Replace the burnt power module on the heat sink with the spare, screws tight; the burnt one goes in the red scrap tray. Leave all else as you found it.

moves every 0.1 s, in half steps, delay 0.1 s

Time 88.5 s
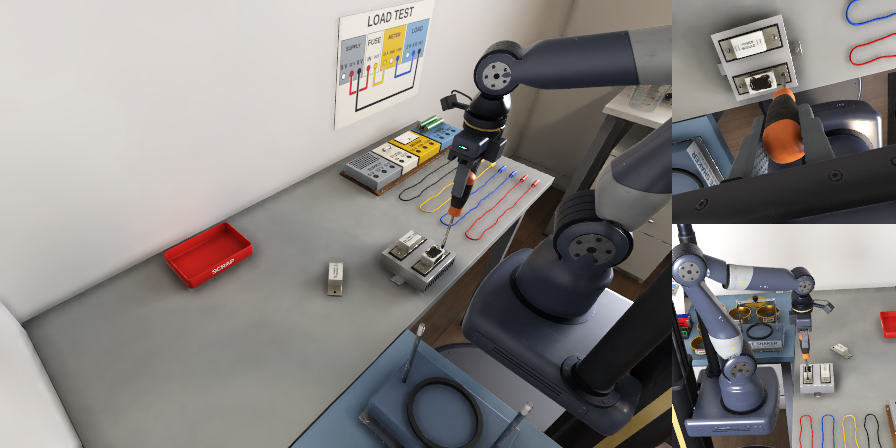C541 R567609402501600500549499587029e637520366

R500502500500386500500
R500502500500384500500
R500502500500384500500
R500502500500382500500
R500502500500386500500
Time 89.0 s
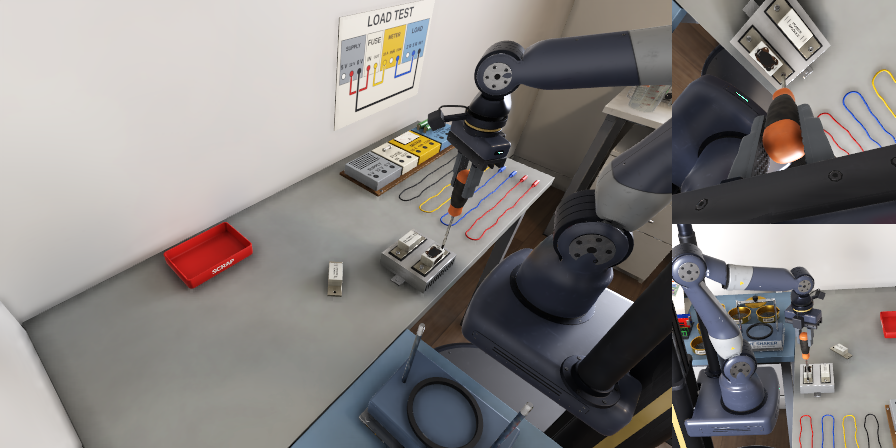C541 R567609402500600501447499585029e638520366

R500502500500384500500
R500502500500384500500
R500502500500384500500
R500502500500384500500
R500502500500382500500
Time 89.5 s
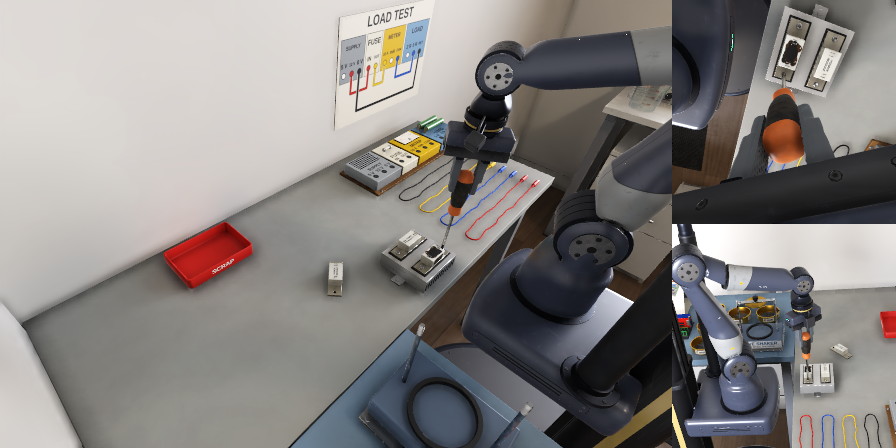C541 R567609402500600501400500495029e638520366

R500502500500384500500
R500502500500392500500
R500502500500430500500
hold
hold
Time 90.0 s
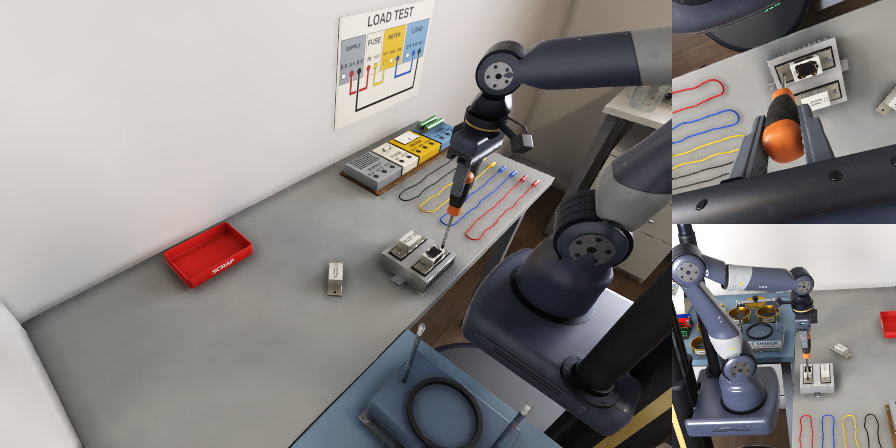C541 R567609402499600501429500430029e638520366

R501504503497498501500
hold
R500504500
R500502500
R500496500
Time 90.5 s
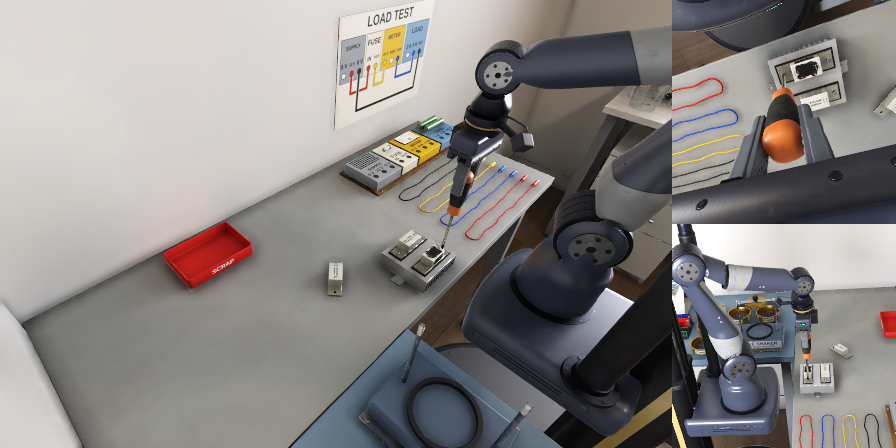C541 R567609402499600500429499429029e638520366

R500490500500506500500
R500488500500546500500
R500494500500590500500
R502500501500610500500
R502500501498612499500
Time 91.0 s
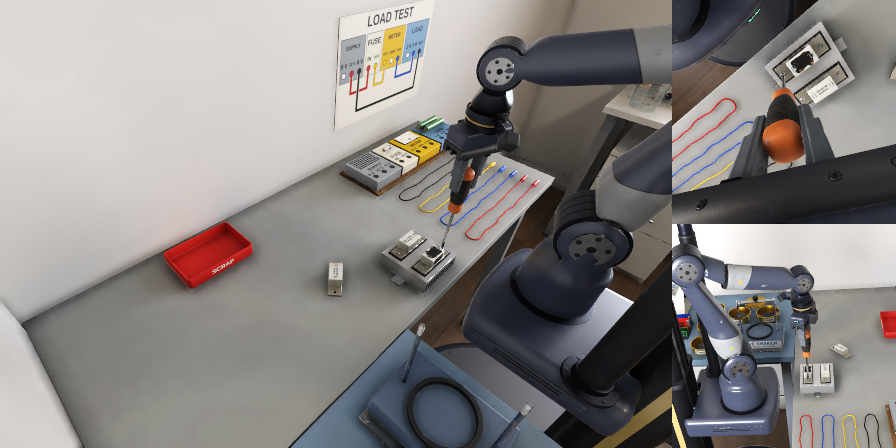C541 R567607402499600501403500477029e638520366

R500500500497614501500
R500500500500614500500
R502500501500614500500
R502498501500614500500
R500498500498616499500
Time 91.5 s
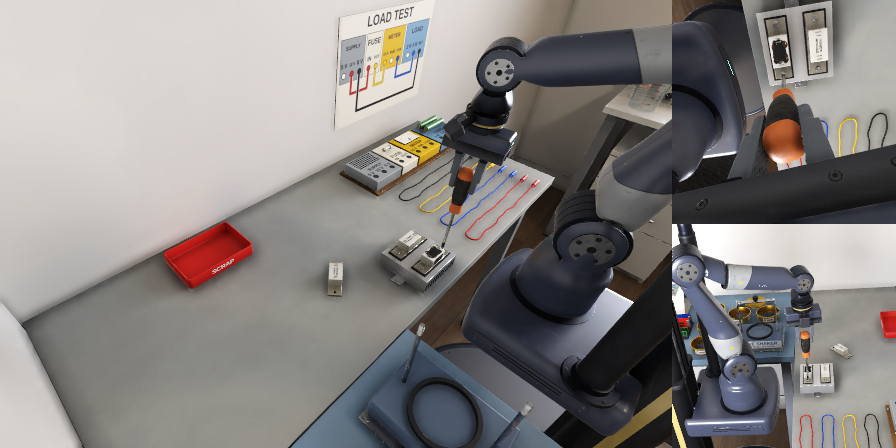C541 R567607402500600501433499574029e638520366

R500500500497614501500
R500500500499612502500
R500498500500616500500
R500498500498614499500
R502500501498612499500
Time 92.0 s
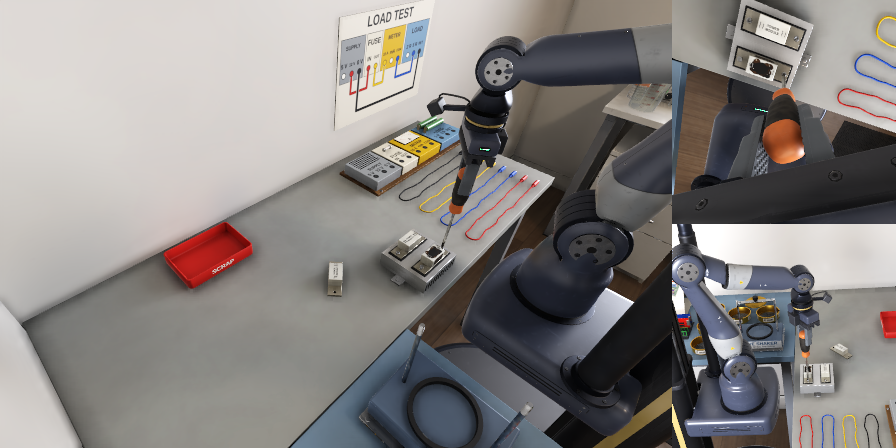C541 R567607402501600500534500594029e638520366

R502500501500612500500
R500500500500614500500
R500500500499616502500
R499500502499614502500
R499498502500614500500
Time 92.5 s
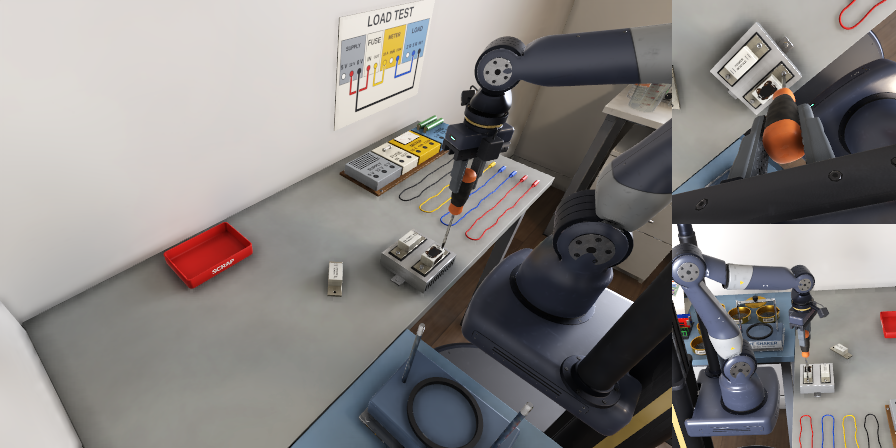C541 R567607401500600500599500516029e638520366

R499498502498614499500
R502500501497614501500
R502500501500606500500
R502506501500568500500
R499512502500516500500
